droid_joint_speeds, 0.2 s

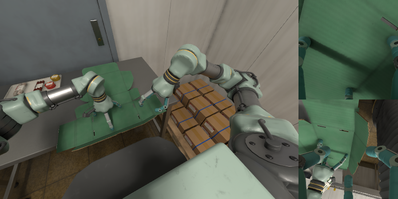R joints 62 58 -47 135 -119 101 65, 384 -170 147, 16 47 -87, -92 39 4, 73, tips 0 -45 147, 38 22 146, -38 23 147. L joints 83 17 -92 92 -130 104 102, 494 29 14, 0 0 -100, 52 85 0, 142, tips 0 83 146, 70 -41 147, -73 -40 146. Torso joints 295. Base. Camera 96 -35 529, 60 -28 -75, -42 -91 0

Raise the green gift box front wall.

[0.08, -0.27, -0.13, 0.19, -0.26, 0.13, 0.41, 0.48, 0.000, 0.000, 0.000, 0.000, 0.000, 0.000, 0.000, 0.000, 0.000, 0.11, 0.01, 0.04, 0.05, 0.07, 0.09, -0.02, 0.05, 0.000, 0.000, 0.000, 0.000, 0.000, 0.000, 0.008, -0.002, 0.000, 0.000, 0.000, 0.000, 0.00]
